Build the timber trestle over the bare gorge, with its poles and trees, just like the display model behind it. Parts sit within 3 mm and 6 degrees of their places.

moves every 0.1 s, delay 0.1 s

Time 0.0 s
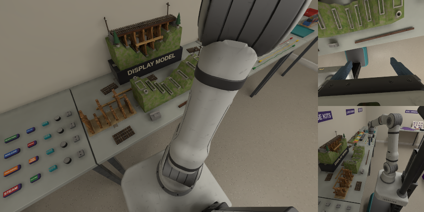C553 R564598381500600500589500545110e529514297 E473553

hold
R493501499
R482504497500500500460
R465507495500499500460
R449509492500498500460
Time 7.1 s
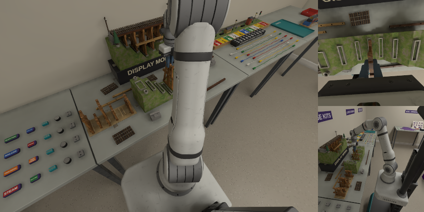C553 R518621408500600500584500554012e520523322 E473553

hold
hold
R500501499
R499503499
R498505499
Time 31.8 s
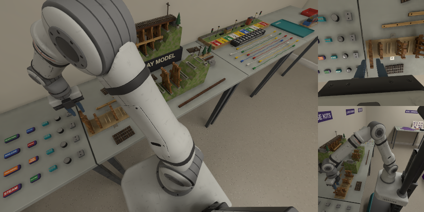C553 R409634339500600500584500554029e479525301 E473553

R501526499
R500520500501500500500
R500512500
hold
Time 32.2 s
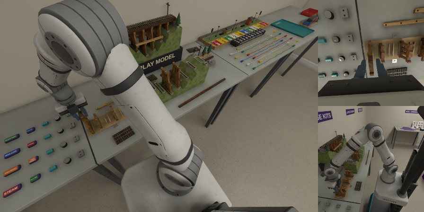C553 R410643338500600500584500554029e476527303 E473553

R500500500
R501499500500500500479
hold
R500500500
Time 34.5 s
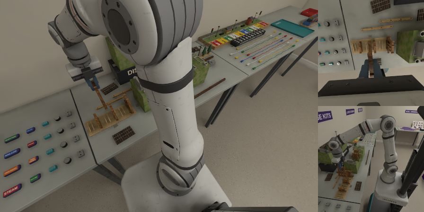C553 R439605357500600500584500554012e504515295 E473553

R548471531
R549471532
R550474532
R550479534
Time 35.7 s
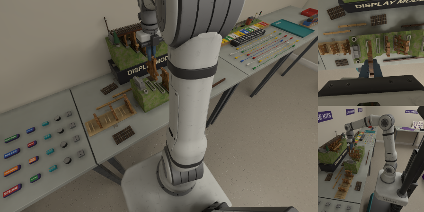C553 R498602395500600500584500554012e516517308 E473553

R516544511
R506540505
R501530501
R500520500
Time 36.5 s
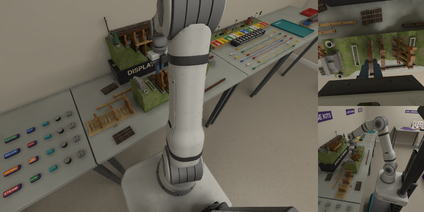C553 R504624399500600500584500554012e515520317 E473553

R500501500
R500504500
R500506500
R500506500500499500500
R500505500
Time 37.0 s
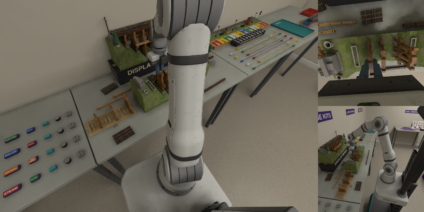C553 R504626399500600500584500554012e515521318 E473553

R500505500
R500505500
R500506500
R500506500
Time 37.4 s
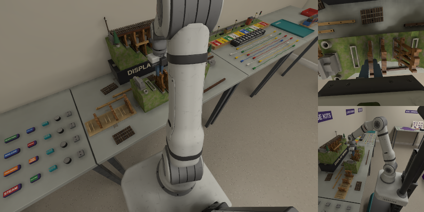C553 R504628399500600500584500555012e515521319 E473553

R500504500
R500503500
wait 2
R500501500500500500513
R500500500
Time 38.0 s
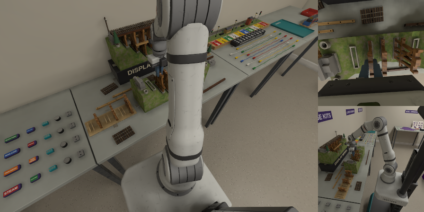C553 R504628399500600500584500555012e515521319 E473553

hold
hold
hold
hold
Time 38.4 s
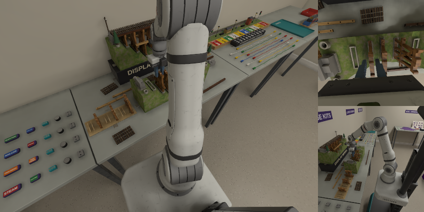C553 R504628399500600500584500555025e515521319 E473553

hold
hold
hold
R500489500
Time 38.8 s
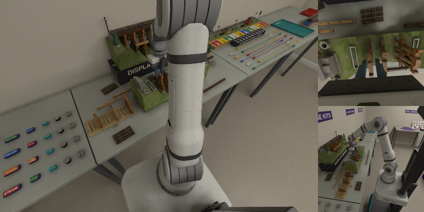C553 R504628399500600500584500555025e515521319 E473553

R499478499
R495471496
R487472491500500500504
R473478482
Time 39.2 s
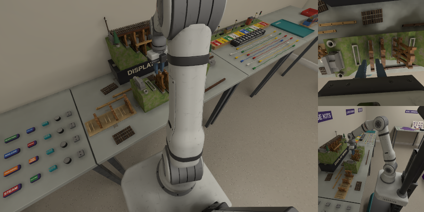C553 R503621399500600501584500555025e515520316 E473553

R460484474
R454489469
R454490470
R460486473499501500500
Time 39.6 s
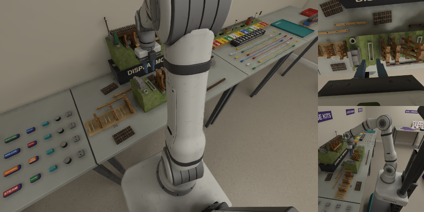C553 R489614390500600501584499555029e513517307 E473553

R466483477
R472488481
R475498484
R476514485
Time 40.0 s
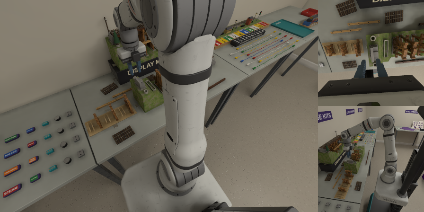C553 R472608379501600500584499554029e510515300 E473553

R476528485500500501500
R476541484
R476548485
R481547488
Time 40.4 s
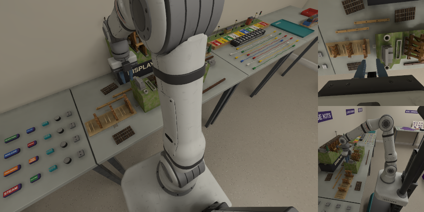C553 R464618373500600500584500554029e507516302 E473553

R488540493
R495529496
R498520499
R500510500
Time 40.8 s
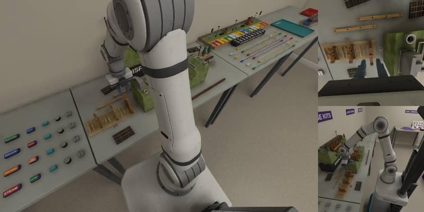C553 R458636370500600500584500554029e500520309 E473553

hold
hold
hold
hold
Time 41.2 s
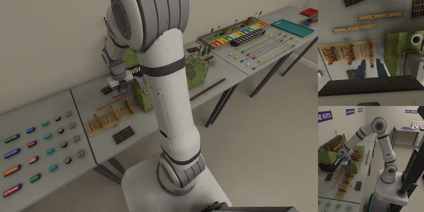C553 R458638370500600500584500554029e500520309 E473553

R501511500
R501522500500500499500
R501526500
R500520500
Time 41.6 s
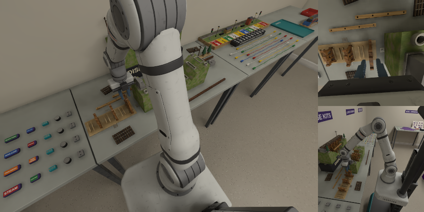C553 R458643370501600500584499554029e497522313 E473553

R501511500
R500504500
hold
R500500500500500500479
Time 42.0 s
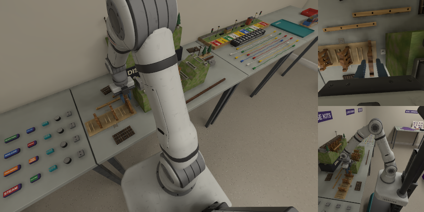C553 R458648370501600500584499554029e496523315 E473553

hold
hold
hold
hold
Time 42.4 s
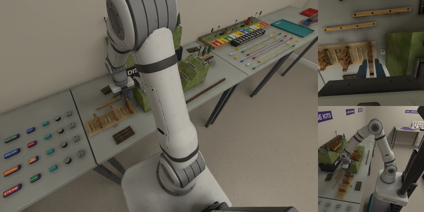C553 R458648370501600500584499554013e496523315 E473553

hold
hold
hold
R500488499
R500475500
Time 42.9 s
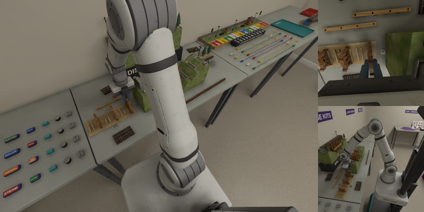C553 R458647370501600500584499554012e496523315 E473553

R502458501
R505448502
R510440506
R515438509
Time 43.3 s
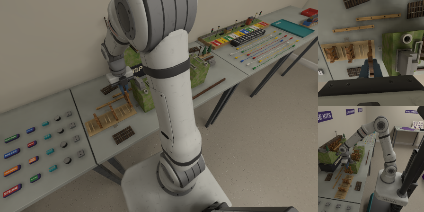C553 R460626371501600500584499554012e504517304 E473553

R519438511
R520439512
R519444512
R518450512
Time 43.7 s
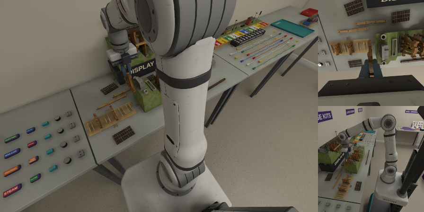C553 R467604375500600500584499554012e510515298 E473553

R521458514
R524466516500500500500
R525482516
R525497516
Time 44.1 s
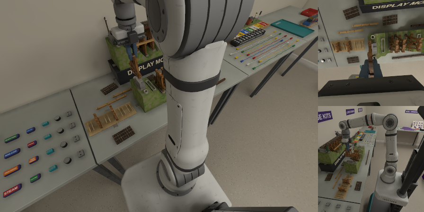C553 R477587382500600500584500554012e513514296 E473553

R528511519
R534518523
R542517527
R548509531
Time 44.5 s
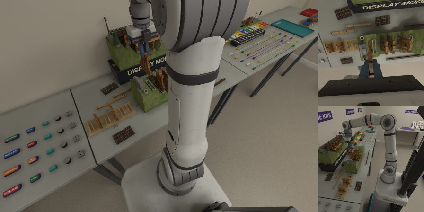C553 R491593391500600500584500554012e515516302 E473553

R553504534
R554502535500500500500
R551498533
R546493530
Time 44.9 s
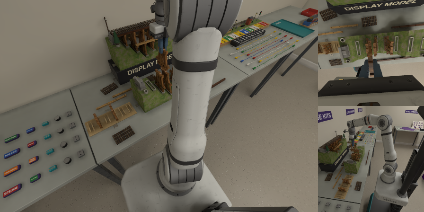C553 R513594405500600499584501554012e519519313 E473553

R538486525
R532483521
R526491517
R523505515
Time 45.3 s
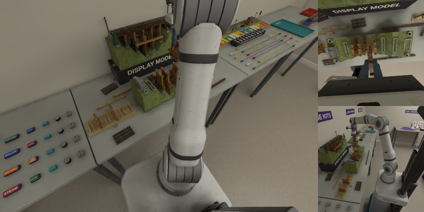C553 R527589414500600500584500554012e523522321 E473553

R522524515
R524538516
R525549516
R524553516
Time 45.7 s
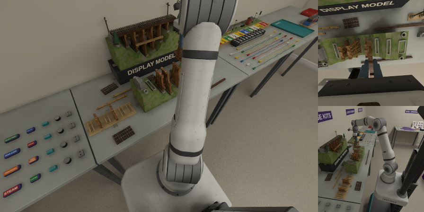C553 R536600419500600499584500554012e526525326 E473553

R517550511
R509544506
R502532501
R500521500
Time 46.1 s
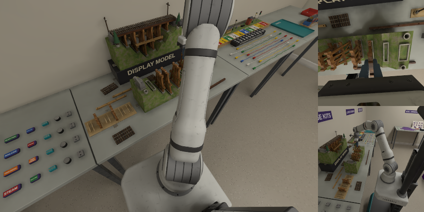C553 R542620423500600500584500554012e529530335 E473553

R500510500
hold
hold
hold
hold
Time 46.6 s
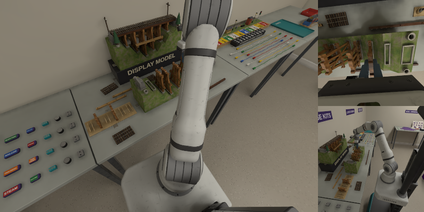C553 R542624423500600500584500554012e529532337 E473553

hold
R500502500
R500504500
R500506500
R500506500
R500506500
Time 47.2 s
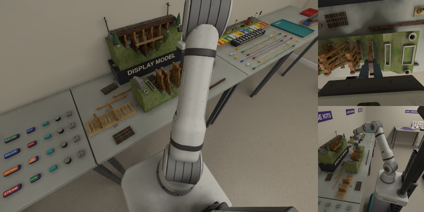C553 R542625423500600500584500554012e529532337 E473553

R500506500
R500506500
R500506500
R500505500
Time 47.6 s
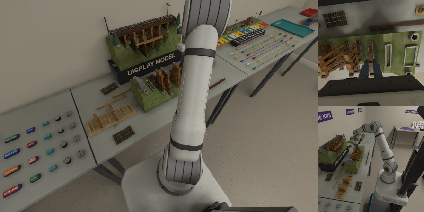C553 R542628424500600500584500554012e529533338 E473553

R500503500
hold
hold
R500501500500499500513
R500500500
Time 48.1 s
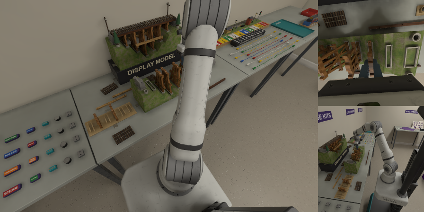C553 R542629424500600500584500554012e529533338 E473553

hold
hold
hold
hold
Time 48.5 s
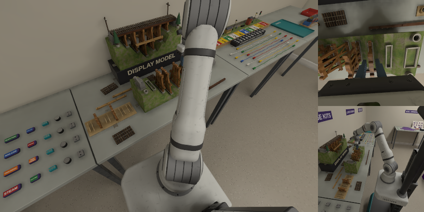C553 R542629424500600500584500555025e529533338 E473553

hold
hold
hold
hold
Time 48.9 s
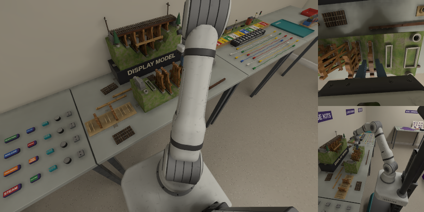C553 R542629424500600500584500555025e529533338 E473553

R500489499
R499478499
R495471496
R487472491500500500504
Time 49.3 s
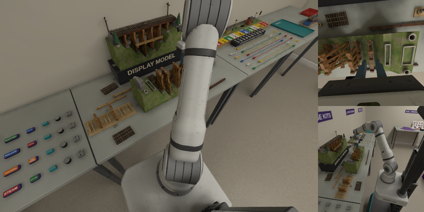C553 R541622423500600500584500555025e529531336 E473553

R472479482
R458487473
R449494466
R446496464
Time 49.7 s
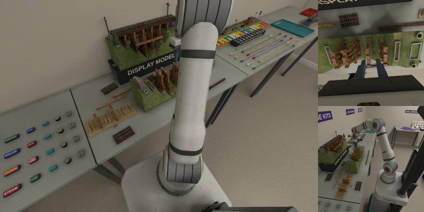C553 R526615413501600500584499555029e523524325 E473553

R445498464
R445498464
R446498464
R446498465
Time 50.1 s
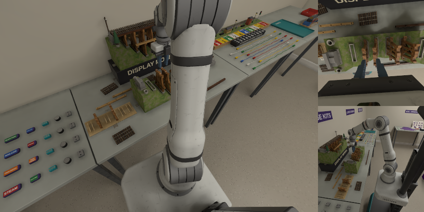C553 R503614398501600500584499555029e516519313 E473553

R445498465
R445499465499501501500
R446499464
R447501465
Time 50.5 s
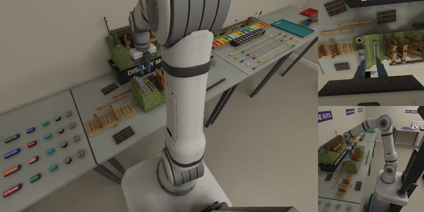C553 R483614386501600500584500554029e512517306 E473553

R448509467
R449520468
R452531471
R456538473
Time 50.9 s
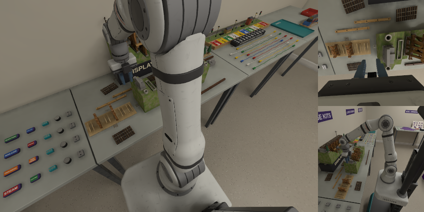C553 R460621371500600500584500554029e505517302 E473553

R459542475
R461543476
R467539479
R473533483
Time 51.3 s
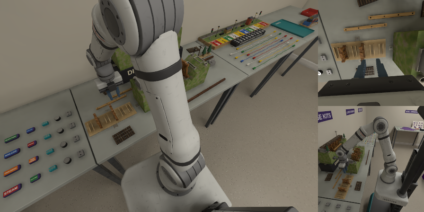C553 R445636361500600500584500554029e497519306 E473553

R482525489
R489518494
R496509498
hold
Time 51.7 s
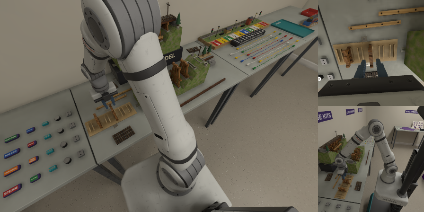C553 R439646357500600500584500554029e489523309 E473553

hold
hold
hold
R500511500501500499500
R501522499
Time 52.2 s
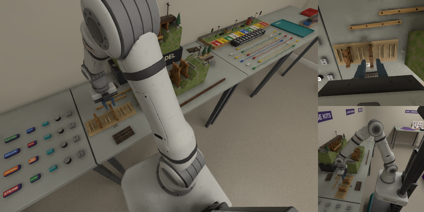C553 R439646357500600500584500554029e489523310 E473553

R500526499
R500521500
R500511500
hold
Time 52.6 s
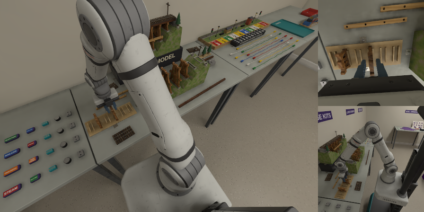C553 R439656357501600500584499554029e484527314 E473553

hold
R500500500501500500479
hold
hold
